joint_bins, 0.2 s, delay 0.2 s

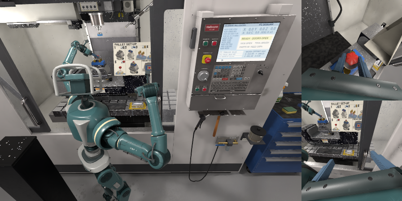R joints 103 77 -42 118 -53 72 -6, 334 -211 1452, 52 76 -39, 85 -50 17, 110. L joints 1 113 30 53 -61 85 -28, 415 631 1446, 76 -9 -65, -10 -99 1, 35. Torso joints 492. Base. Camera -171 -826 1886, 55 63 -55, 74 -67 -3

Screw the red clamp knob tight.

128 129 128 128 128 128 127 255 158 121 111 165 98 109 174 106 128 128 128 128
